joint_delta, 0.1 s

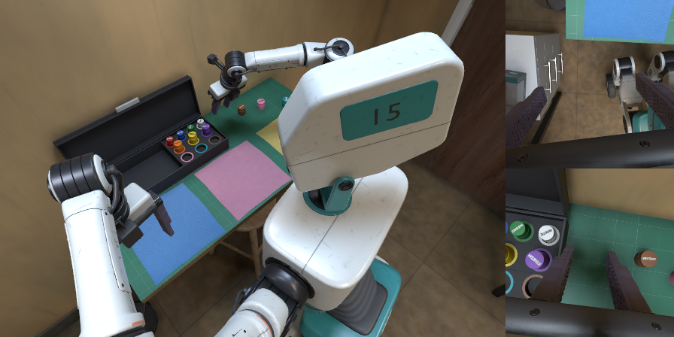R joints 120 39 -115 88 -88 72 57, 613 -255 895, 42 -8 -91, -18 -98 0, 46. L joints 6 136 26 105 -36 101 -151, 305 318 1067, 0 0 -100, 0 -100 0, 128. Torso joints 198. Base. Camera -20 366 1646, 38 -48 -79, -80 -60 -2

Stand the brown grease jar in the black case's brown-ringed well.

R502556498496495502443500 B500500500
